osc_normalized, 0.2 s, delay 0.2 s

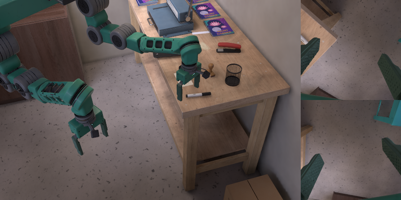R 511 -202 297, 0 0 -100, 0 -100 0, 104. L 544 297 224, 0 0 -100, 0 -100 0, 104. Base. Camera 1219 -528 1221, -54 47 -70, 70 71 -6

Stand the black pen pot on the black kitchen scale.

[0.000, 0.000, 0.000, 0.000, 0.000, 0.000, -1.00, -0.015, 0.062, -0.006, 0.000, 0.000, 0.014, -1.00, 0.000, 0.000, 0.000]
